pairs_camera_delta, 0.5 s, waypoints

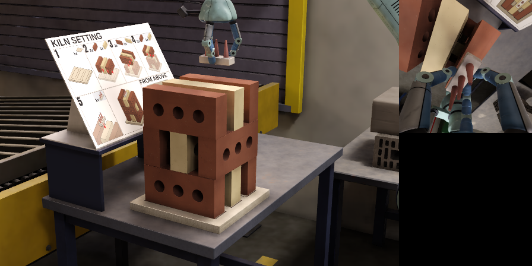R 47 -197 1527, 1 96 29, 53 -25 81, 33, tips 0 -28 147, 18 14 145, -18 14 145. Base. Camera 633, 0 -96 -29

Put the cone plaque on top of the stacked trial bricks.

position x=-37 y=+30 z=-52 rotation rx=+0.2 ry=+0.3 rz=+0.6 grip=-15 thumb thumb_x=+0 thumb_y=+11 thumb_z=-4 index index_x=-5 index_y=-7 index_z=-3 middle middle_x=+4 middle_y=-7 middle_z=-2 | base forward=+0 left=+0 turn_left=+0.0
